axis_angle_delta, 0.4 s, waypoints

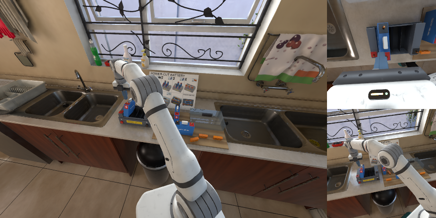R 708 215 208, -1 0 -100, -41 -91 0, 0. Base. Camera 5 129 673, 73 -19 -66, -26 -97 0

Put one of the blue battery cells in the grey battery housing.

position: 2.5 -3.1 -1.0; rotation: 0.75 0.66 -0.02 18.8; gripper: 3.2
base: 0.0 0.0 0.0
